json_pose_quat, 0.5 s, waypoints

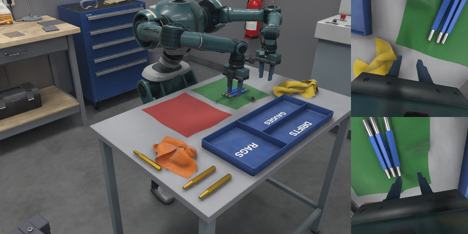R 449 -49 47, -1 1 -100, 100 1 -1, 41. L 476 146 74, 1 -1 -100, -100 0 -1, 39. Base. Camera 1262 -1114 665, -66 57 -49, 66 75 -2
{"right": {"position": [0.449, -0.049, 0.047], "rotation": [0.008, -0.704, -0.710, 0.000], "gripper": 0.041}, "left": {"position": [0.476, 0.146, 0.074], "rotation": [0.000, -0.709, 0.705, -0.004], "gripper": 0.039}, "base": [0.000, 0.000, 0.000]}

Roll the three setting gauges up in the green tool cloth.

{"right": {"position": [0.473, -0.076, 0.035], "rotation": [0.003, -0.704, -0.710, 0.000], "gripper": 0.038}, "left": {"position": [0.501, 0.109, 0.040], "rotation": [0.001, -0.709, 0.706, -0.008], "gripper": 0.037}}
